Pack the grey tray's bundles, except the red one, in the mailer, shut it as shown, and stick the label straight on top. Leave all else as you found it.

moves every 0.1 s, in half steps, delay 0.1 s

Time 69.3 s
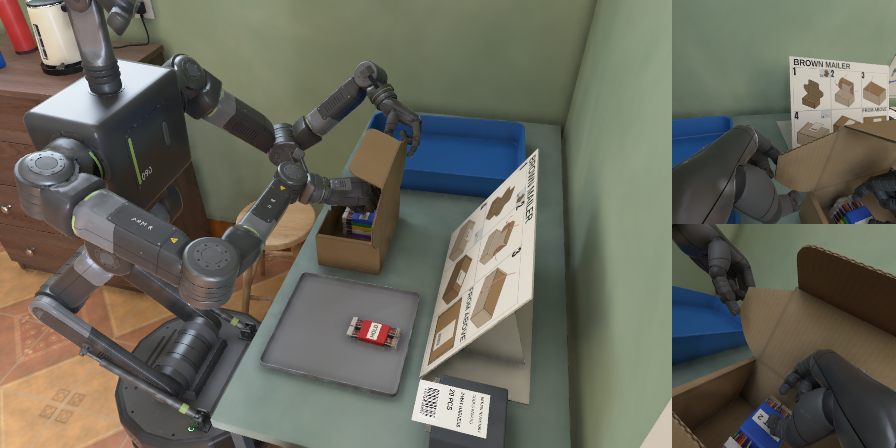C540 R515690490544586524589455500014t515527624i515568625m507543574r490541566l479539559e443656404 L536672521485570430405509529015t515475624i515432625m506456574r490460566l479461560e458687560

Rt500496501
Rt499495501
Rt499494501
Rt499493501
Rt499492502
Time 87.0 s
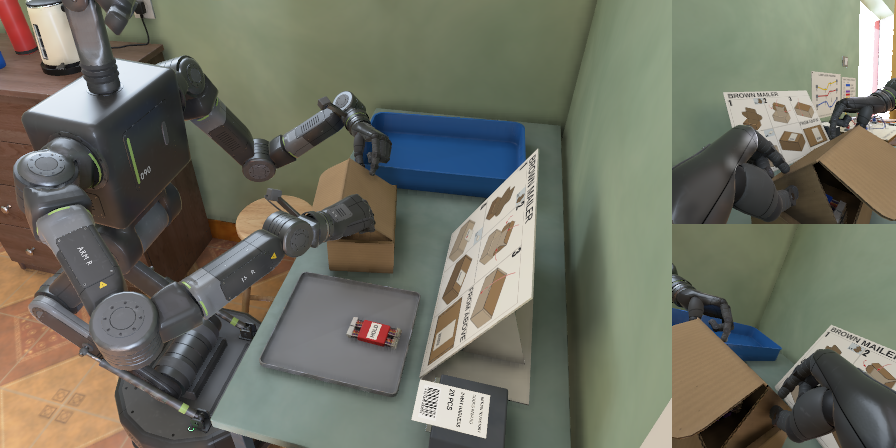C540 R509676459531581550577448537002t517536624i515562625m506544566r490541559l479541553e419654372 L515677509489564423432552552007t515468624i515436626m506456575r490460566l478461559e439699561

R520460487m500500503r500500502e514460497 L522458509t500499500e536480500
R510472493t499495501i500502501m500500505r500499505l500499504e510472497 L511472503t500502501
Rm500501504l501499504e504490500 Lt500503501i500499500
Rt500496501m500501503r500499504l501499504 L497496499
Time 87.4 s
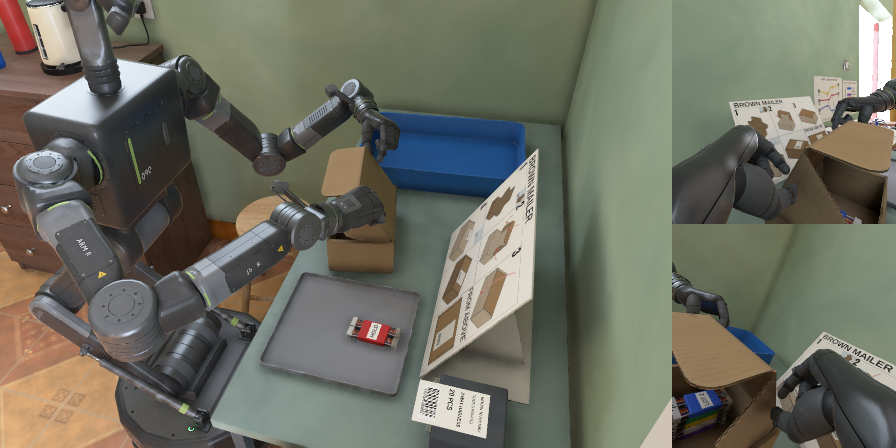C540 R513669457531581550577448537004t515534624i515562625m506544569r490541562l478540556e422647372 L520670511489564424432552552005t515467624i515438625m506456575r490460566l478461559e446695562

R497496499m500500502r500500502
R497498499501502502500m500500502 L498498501499500503500t500503500i500497500
R498500496504508507500 L498498501500502513500t500509500i500491500
R498500492509514513500m500500501 L497498499500506527500t500511500i500489500
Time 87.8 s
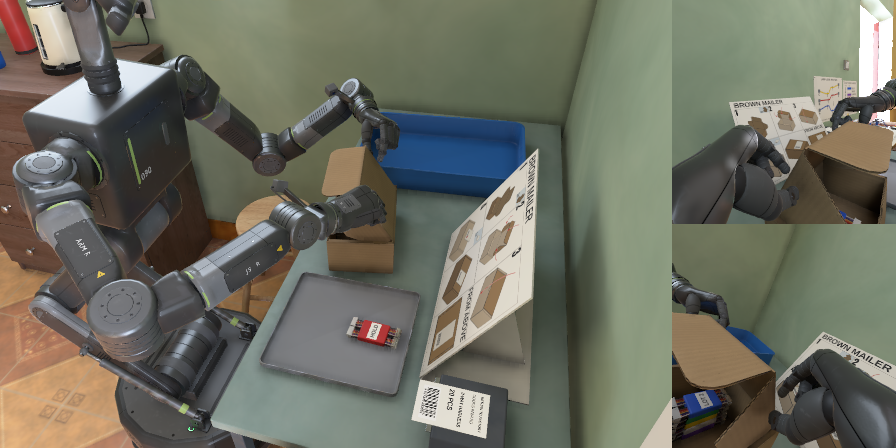C540 R513669456531581550577448537009t515530625i516563626m506544573r490540566l479539560e422647371 L519670511489563423432551552008t515470625i515437625m506456575r490460566l478461559e446695562

R497502490513520516500 L497498499501506533500
R496504488513522516500 L497496499501506533500
R496504488512522519500 L496496500501506533500
R495504487515522520500 L496496502502506535500
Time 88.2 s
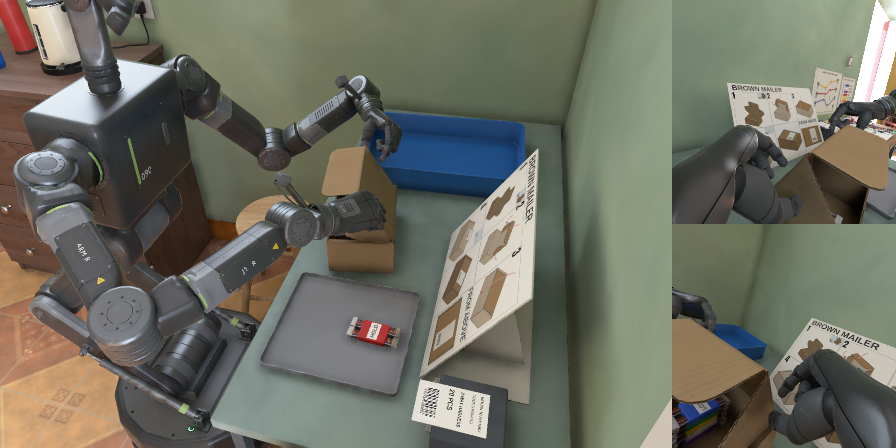C540 R513670454529580552587455522009t515530625i516563626m506544574r490540566l479539560e420651372 L519669511472559425424535556024t515480625i516426625m506456575r490460566l478461559e450692564

R495506489514522518500 L498496501500506536500
R493508490513522516500 L499494498499506534500
R491510496512518514500 L501494497501506533500
R491512500510516511500 L501494497501508533500
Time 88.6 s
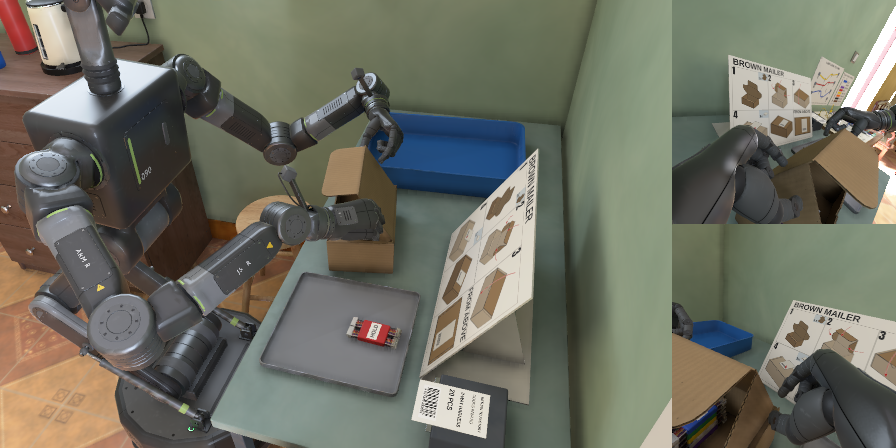C540 R512671452526579556594467503009t515530625i516563626m506544574r490540566l479539560e419655372 L518669512454549426421514559024t515481625i515426625m506456575r490460566l478461559e454688565

R489516505511516508500 L503494496501508533500
R486524512514518509500 L503496496501506533500
R485526514514520511500 L503496496501506533500
R482526514514520511500 L504496494501506533500
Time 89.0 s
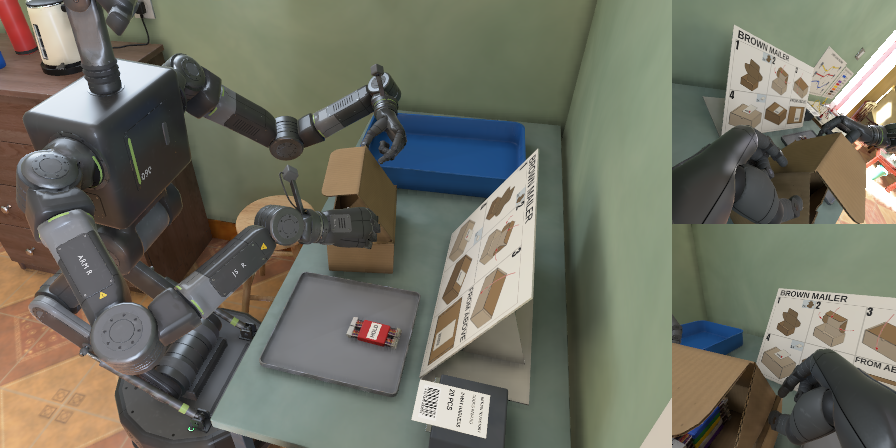C540 R510676453528575559596474488009t515530625i516563626m506544574r490540566l479539560e417662374 L518667511439536430423493564024t515481625i515426625m506456575r490460566l478461559e460683564

R485524510513518507500 L504494494501506533500e519476506
R488524508509514504500 L502496495503504532500t500502500i499498500
R494522505505508502500 L498496501503500528500t500508500i499492500e507484514
R495522503503502501500 L494496501503498523500t500513500i500487500e499490521
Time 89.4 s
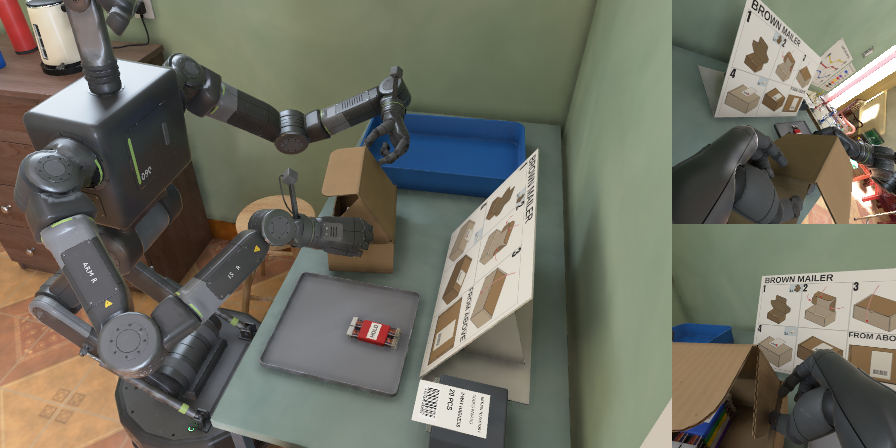C540 R508681456532572562595482473008t515530625i516563626m506544574r490540566l479539560e415670378 L519666510429520433430473566025t515481625i515426625m506456575r490460566l478461559e464679564

R497520499 L492494502505496518500t500512500
R497520499 L489494501506492512500i500493500
R499514498 L487494502506490508500
Rt497499500 L488496504506488508500
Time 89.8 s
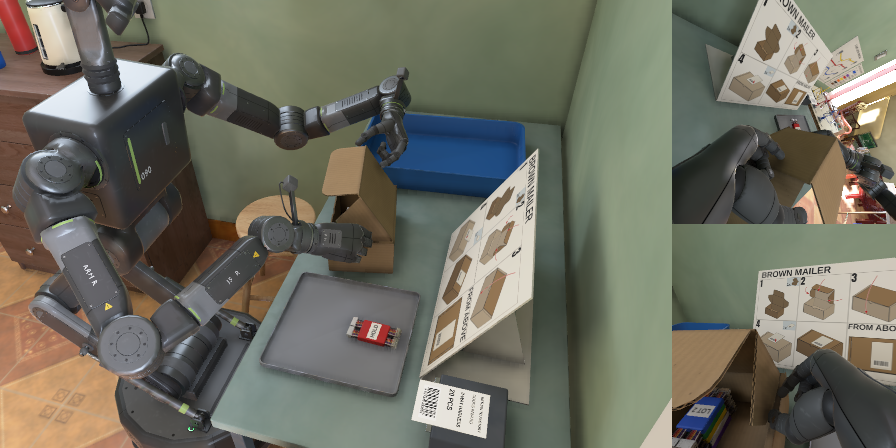C540 R507685456532571563594483472007t518531624i516563626m506544574r490540566l479539560e413672379 L517665511429512431433461563044t515494625i515413625m506456575r490460566l478461559e463678568

Rt495498500 L490496503508488507500
Rt494498500 L489496501508488507500
L487494500508488507500
Rt493498500 L487494500508486507500
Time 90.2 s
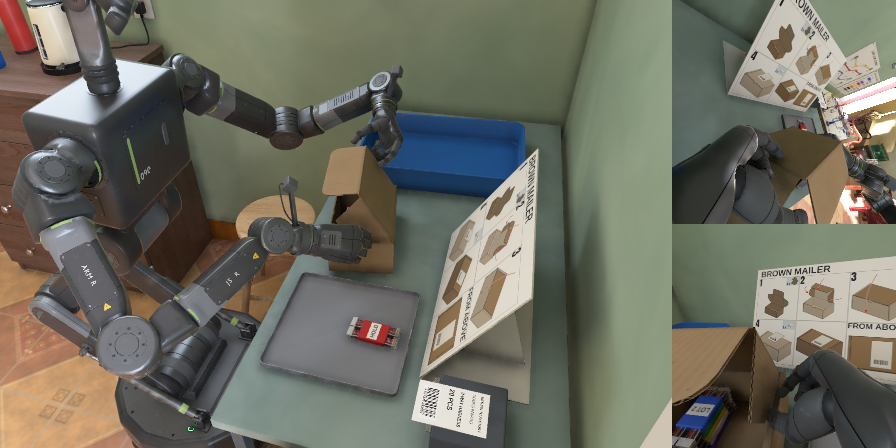C540 R507685456532571563594483472007t519531624i516563626m506544574r490540566l479539560e413672379 L515665511434512425430454554046t515495625i515411625m506456575r490460566l478461559e459680571

Rt492498500 L486496498509486504500i500502500
Rt491498500 L485500497509486500500t500503500i500499501
L480502497508484494500
Rt491497500 L478502496508484485500i499498500
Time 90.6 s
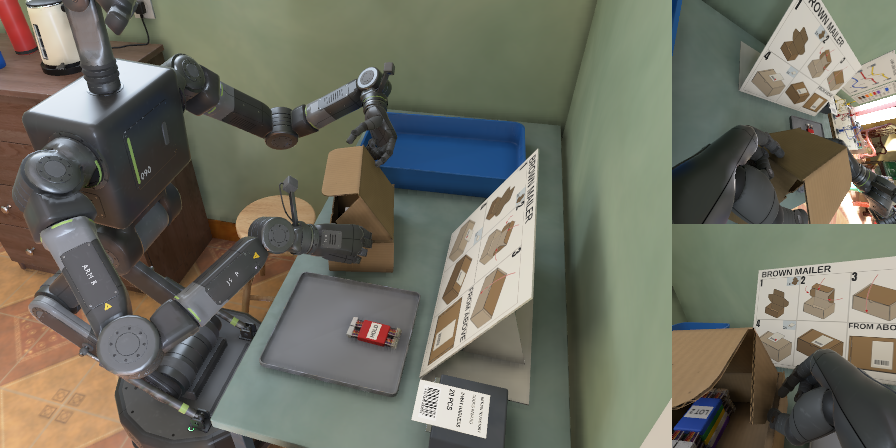C540 R507685456532570563594483472007t518531624i516563626m506544574r490540566l479539560e413672379 L513664511443516419425449543047t515495625i516410625m506456575r490460566l478461559e454682575

Rt490497500 L475506495508484480500t500503500i498498500
R499510498 L474510493507482478500t500502500
Rt490496501 L475512490509478478500i498500500
Rt490496501 L476514488509476478500
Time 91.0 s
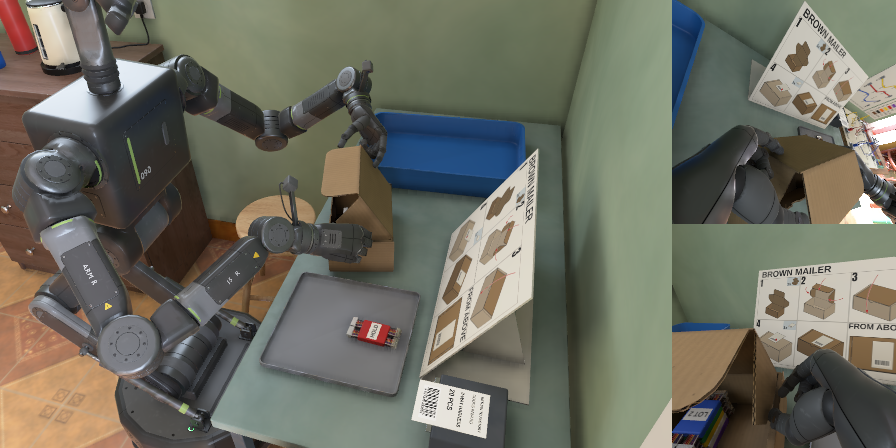C540 R507685457532570563594483472007t517532624i516563626m506544574r490540566l479539560e413672379 L509666510458527414414459530053t515499625i517405626m506456575r490460566l478461559e446687579

Rt490495501 L476516488509476478500i496504500
Rt490494500 L480514488508478480500t500499500
L489506492503486489500t501491500i500510501m500500498r500500498l501500499
Rt490493500 Lt501483500i501517501m500500497r500500497l501500497
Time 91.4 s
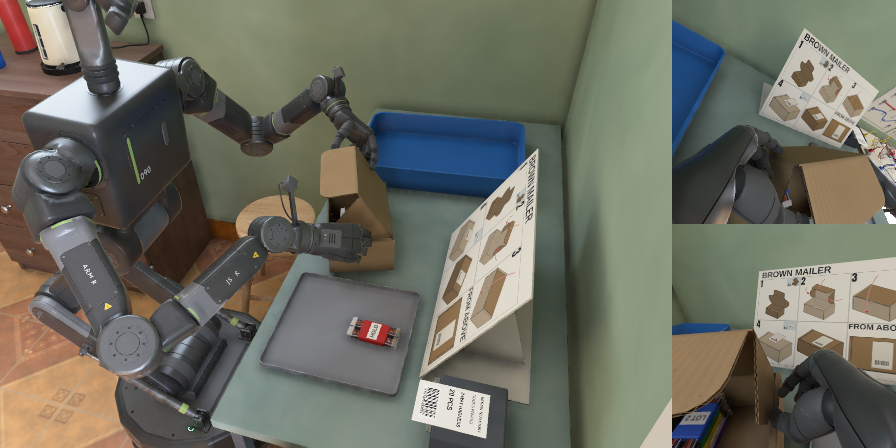C540 R507685457532570563594483472006t516533624i516563626m506544574r490540566l479539560e413672379 L506669508480538410404474511053t515499625i515405625m506456575r490460566l478461559e435692581

L501500497500500500500t501484500i501516501m500500497r500500497
Rt490492501 Lt500508499i500495499m500500501r500500502l500500501
Li499488499r500500502l500500502
Lt499515499i499486498
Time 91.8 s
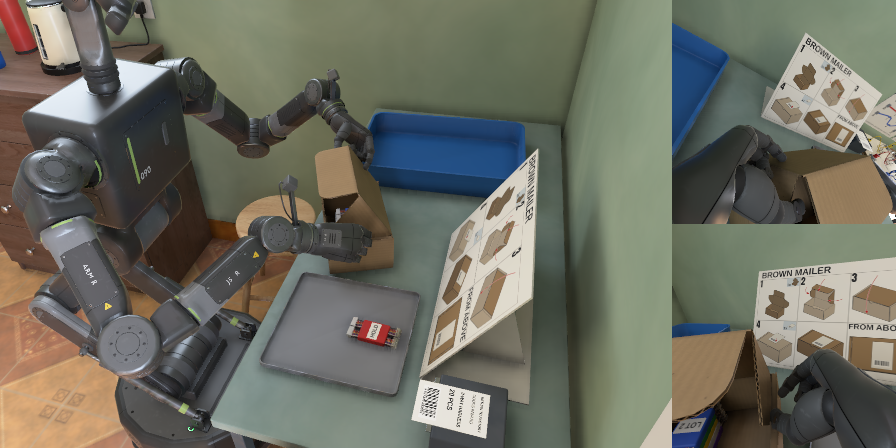C540 R507685457532570563594483472006t515532624i516563626m506544574r490540566l479539560e413672379 L505669508482538409403476509034t516486625i516417626m506456572r490460564l479461557e433693581

Rt490491501 Lt499506500i500496499r500500501l500500501
Rt489491501 L497498499500498500500t499499500i500503500
R499514498 L481496498501488497500t500494501
R499516498t489491501 L465494498501476497500t500488500i500509501m500500498r500499498l500500498
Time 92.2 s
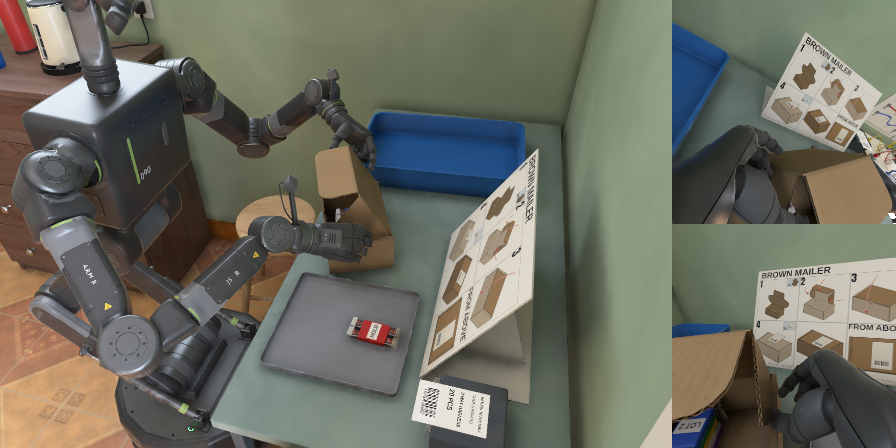C540 R507685456532570563594482472007t515532624i516563626m506544574r490540566l479539560e413672379 L505669508483538409403475508053t515500624i515406625m506456574r490460566l479461559e433693581

Rt489491501 L461492498500472496500t500497500i500504500m500501500r500499500l501500500
Rt489490500 L467494497499474494500i500501500m500500501
L481502498500484487500t501500500i500501500m500500501r500500501l500500501
L495508498502494479500t501491500i501509501m500500499r500500499l500500499
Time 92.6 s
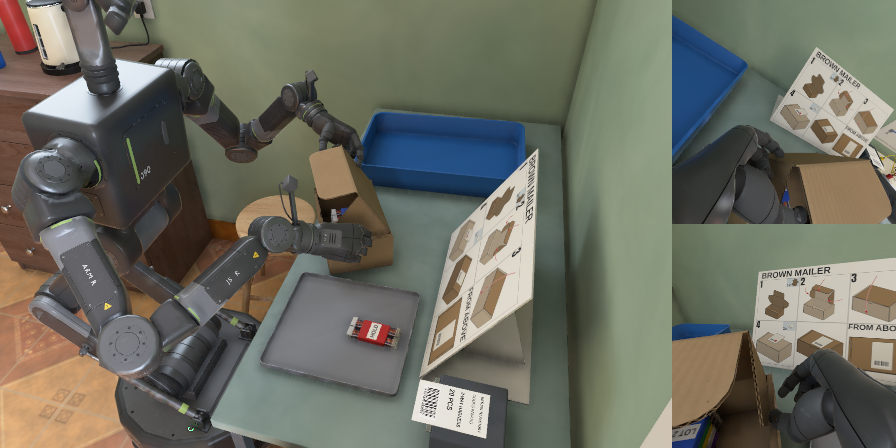C540 R507685456532570563594483471007t513531625i516563626m506544574r490540566l479539560e413672379 L498668507501539408403479490044t515493624i515410625m506457574r490459566l479461559e423697580

Rt494490501 L497512499503498471500t501482499i501518500m500500497r500500497l500500497
L495514498503500467500t501484499i501518500m500500497
Rt497492501 L495516498503500467500t500487499i500514499m500500497r500500497l501499497
Rt503499500 L497516499504500469500t498507500i499497499m500500503r500500502l500500502
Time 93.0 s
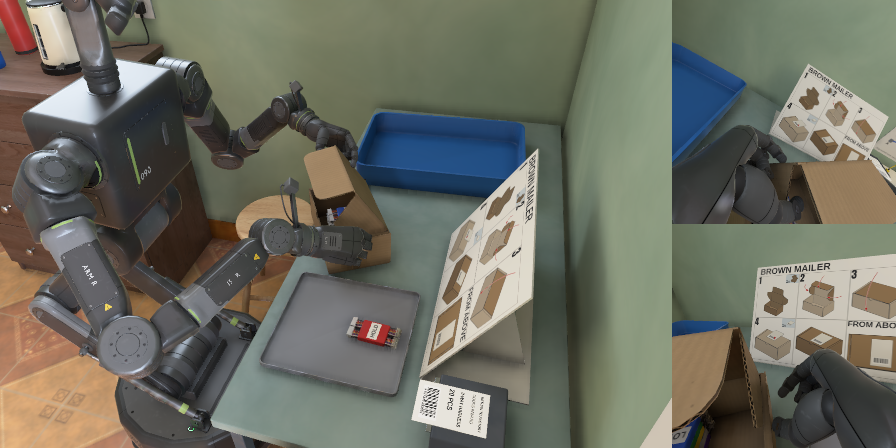C540 R507687456532571563594483472014t506524625i516563626m506544574r490540566l479539560e413673379 L498670507512539409401499487027t516481624i516422626m506457572r490459563l479461557e412700578

Rt505502500 L497516499503500471500t498509500r500500502l500501502
Rt506503500 L497518499503500471500t498511500i499495499
Rt506504500 L495518498502500470500t498507500r500500502l500500502
Rt506504500 L492520497502500470500t499497500i500503500
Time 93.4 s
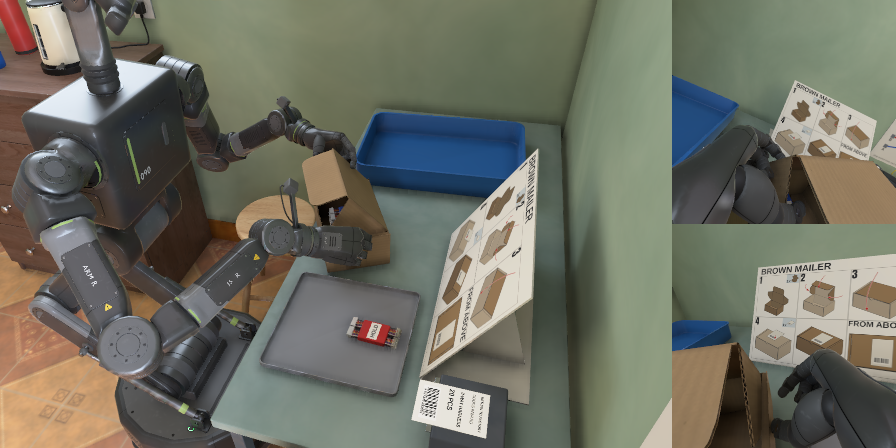C540 R507687456532571563594483472014t509524625i516563626m506544574r490540566l479539560e413673379 L497674507521538410403522487036t516488624i515418625m506457574r490459565l479461558e403701578

Rt506504500 L493520499502500474500t500484499i501513500m500500498r500500499l500499499
Rt505504500 L495520498502500479500t501475497i502521498m500500497r500500497l501500497
L493522499502500486500t500475496i502524496m500500497l501500497
Rt500502500 L487522497501502497500t499488498i501515498l501500499
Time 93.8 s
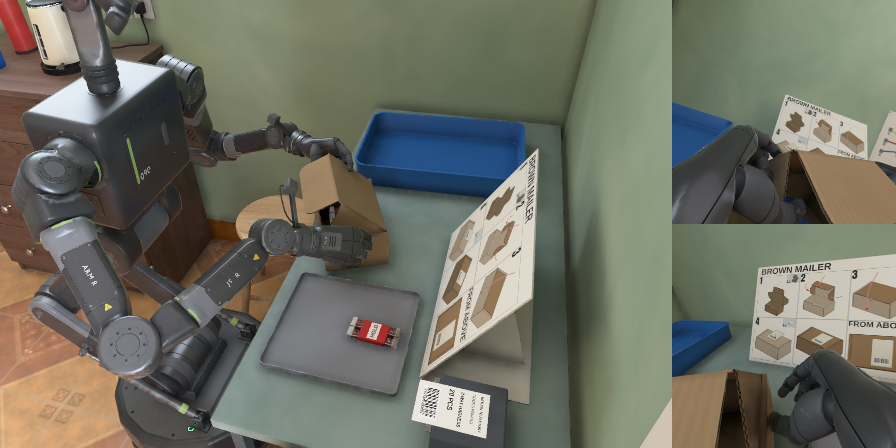C540 R507687456532571563594483472010t516529625i516563626m506544574r490540566l479539560e413673379 L496677507529535411410541487027t517481624i515422625m506456573r490459564l479461558e396698582

L490514498506510508500t499505501i500499500m500500501r500500501l500500501
L494506501511518517500t499514502i499492501r500500502
Rt499500500 L496502505513522520500t499514502i499491501m500500502
Rt499499500 L497500504514524522500t500510501i499493500m500500502
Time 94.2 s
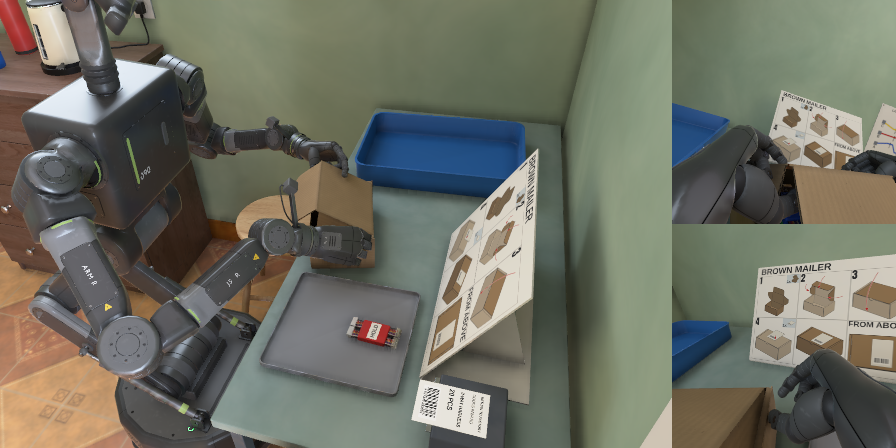C540 R507687456532571563594483472008t516531625i516563626m506544574r490540566l479539560e413673379 L494680508522539411408539494022t517477623i516424625m506457572r490460564l479461558e397694588

L500498504515524521500t500506500i499496500m500500501l500500501
L500498504515522520500t501504500i500497500
L500496504513522520500t500503500
L502496504513520520500
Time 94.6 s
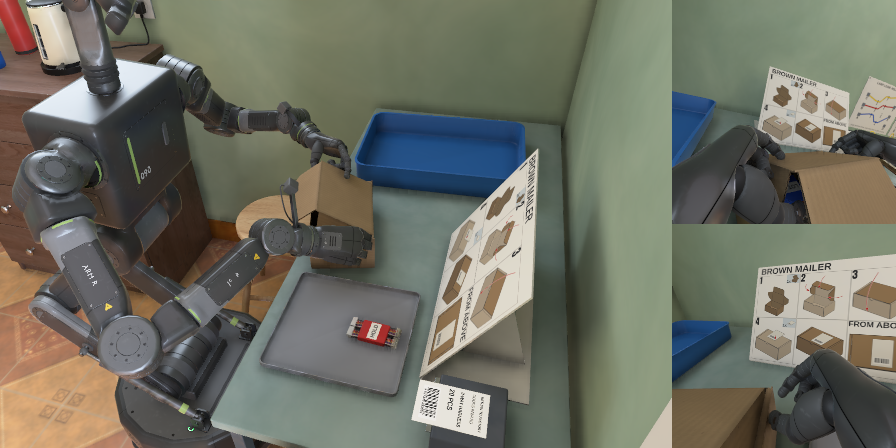C540 R507687456532571563594483472008t515530625i516563626m506544574r490540566l479539560e413673379 L493680509501549413404525513037t517487624i515414626m506457573r490460565l479461559e409684600

L501498502509514513500
Li498502500
Li498503499
hold
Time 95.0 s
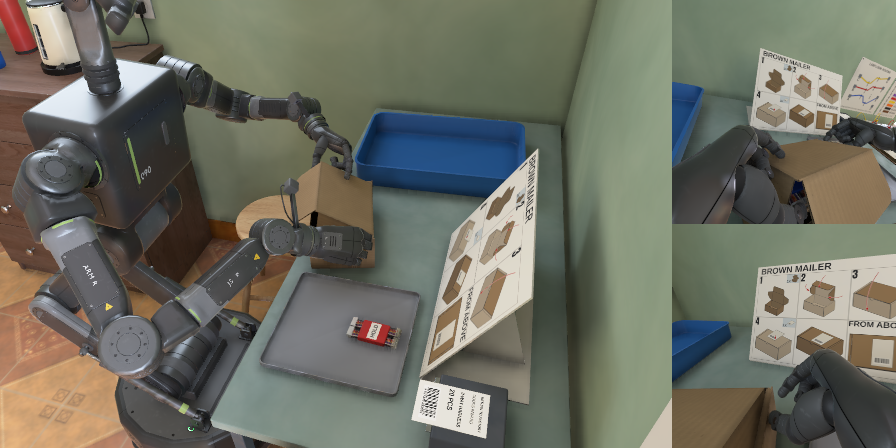C540 R507687456532571563594483472009t515530625i516563626m506544574r490540566l479539560e413673379 L493680510487554417404515524039t517489624i516413626m506457573r490460565l479461559e417677605

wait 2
Li499504500
R501498497
hold
Li498505501
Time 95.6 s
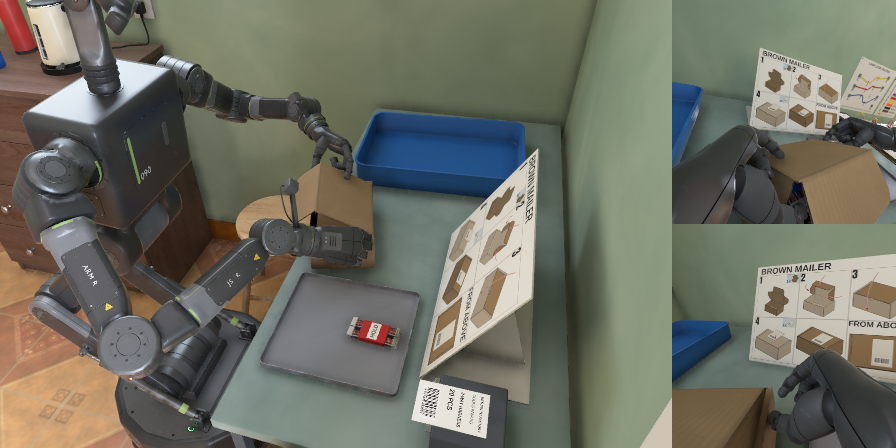C540 R508687456532571563594483472009t515530625i516563626m506544574r490540566l479539560e413673379 L492680510487554417404515525039t516489624i515413625m506457573r490460565l479461559e417677605

hold
hold
Li499504500
Li500504500
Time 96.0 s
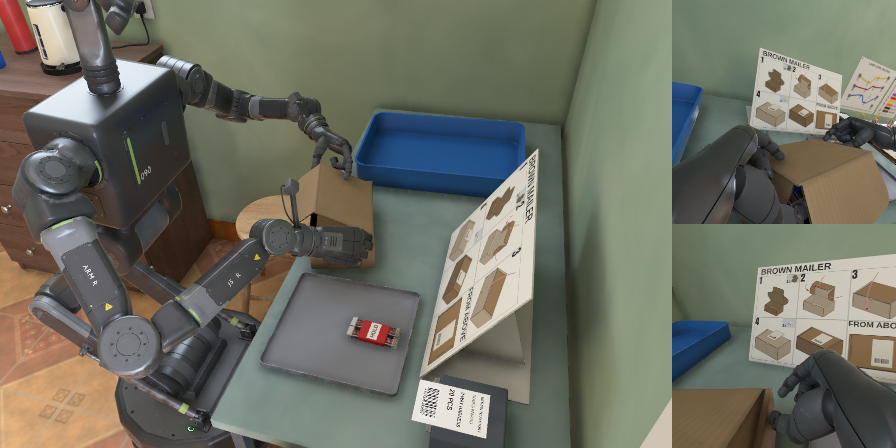C540 R508687456532571563594483472009t515530625i516563626m506544574r490540566l479539560e413673379 L492680510487554417404515525039t516489624i514415626m506457573r490460565l479461559e417677605

R497500499500494504500 L500500500503506501500
R495502498499482512500e512460480 L502500504507518501500
R495504494499474516500 L505498506510528502500i500504499
R492504493500472518500 L508496507512532501500
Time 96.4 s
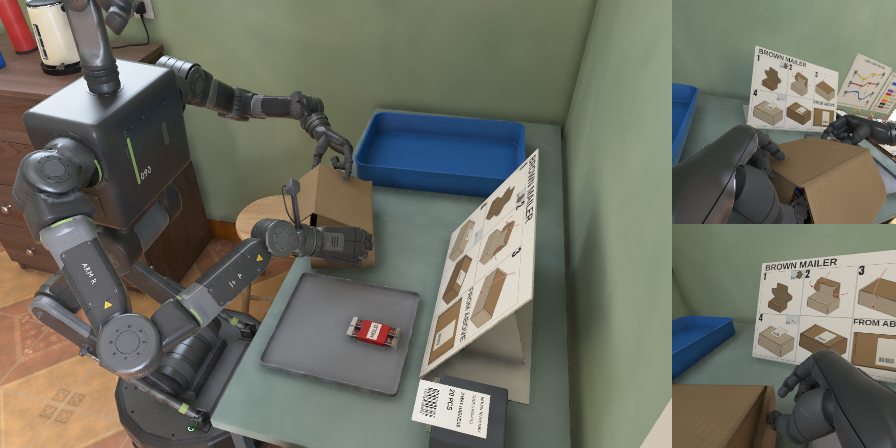C540 R507687456525572564597487478009t515530625i516563626m506544574r490540566l479539560e414669377 L493680510482556419406514531038t516489624i514415626m506457573r490460565l479461559e420676605

R488504495499476516500 L509494509512534501500
R487502496500480513500 L509492509512532501500i500503500
R481506498500486509500 L510490506509524500500t500498500
R475508499 L510486502508512498500
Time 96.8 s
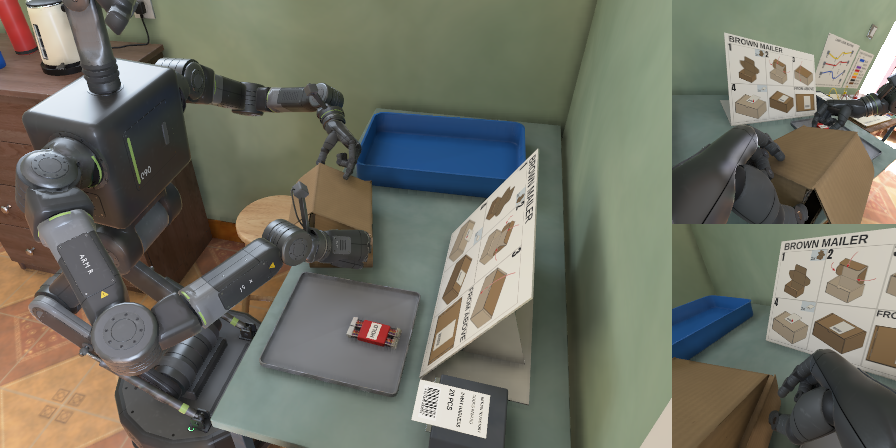C540 R504689456505574567600498495009t515530625i516563626m506544574r490540566l479539560e417661374 L494679513463562431416510553039t517490624i515417625m506457573r490460565l479461559e431672604

R470510499 L511484503506502499500i500501500
R470508499500498500500 L517478507504498498500
R478506500 L520478512504496498500i500499501
R489502501 L520480517504494498500
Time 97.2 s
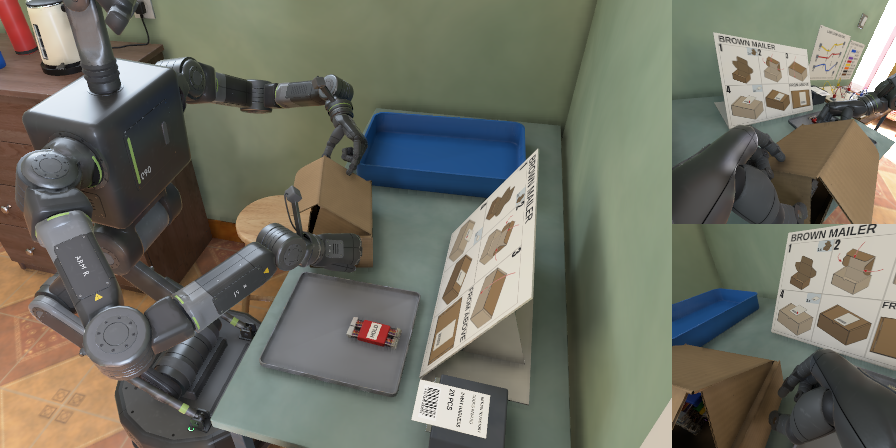C540 R499691456501574567600500498009t515530625i516563626m506544574r490540566l479539560e414661372 L497676514461565435419509558037t517489624i515417625m506457573r490460565l479461559e436670603

R496500500 L508490529504488498500i500498500
L494504541507480496500t499501500
L481518541509478495500t499502500m500500501r500500501
L475528531509478495500t498502500e441478535
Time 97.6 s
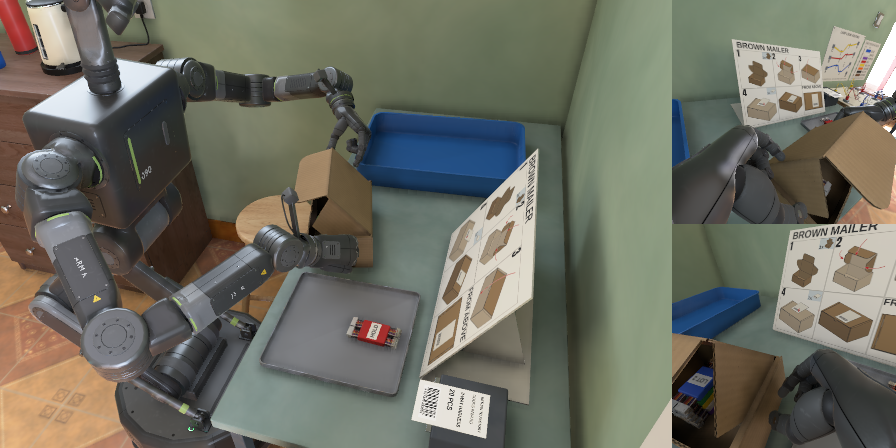C540 R498692456501574567600500499009t515530625i516563626m506544574r490540566l479539560e413662372 L500675521468568434414508550038t517489624i515416625m506457573r490460565l479461559e433666607

L472538516510480497500l500500501
L470546502510482497500t499501500
L470550493508484498500
L471554492508484498500
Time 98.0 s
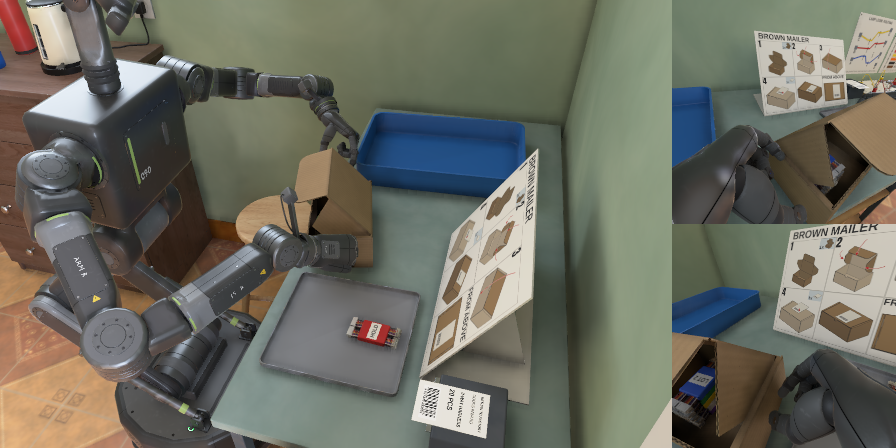C540 R497692456501574567600500499009t515530625i516563626m506544574r490540566l479539560e413662372 L495683525480573435407507537040t515491624i515415625m506457574r490460566l478461559e421664612

L477540494508486498500
L487518496
hold
hold
